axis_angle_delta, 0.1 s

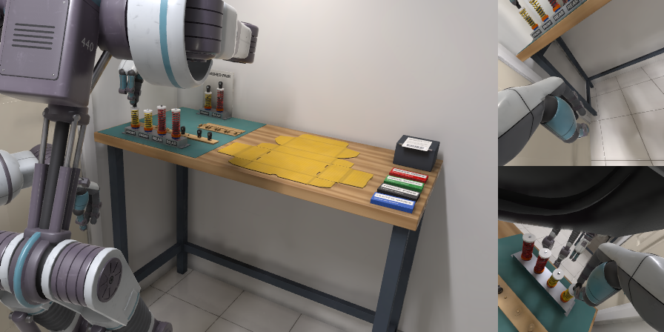R 626 174 983, 0 0 -100, -100 3 0, 0, tips 22 44 153, 25 72 154, 8 54 93. L 274 169 688, 0 0 -100, -100 0 0, 20, tips 22 -38 153, 30 -78 154, 6 -78 154. Base. Camera -753 -479 1333, 92 16 -36, 19 -98 6

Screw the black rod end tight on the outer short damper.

right position: 0.0 0.1 -0.1; rotation: 0.00 0.00 -1.00 22.0; thumb: 0.0 0.3 -0.1; index: 0.0 -0.2 -0.1; middle: 0.0 0.1 0.0
left position: 0.0 0.0 0.0; gripper: 2.0; thumb: 0.0 0.0 0.0; index: 0.0 -0.1 0.0; middle: 0.0 0.0 0.0
base: 0.0 0.0 0.0
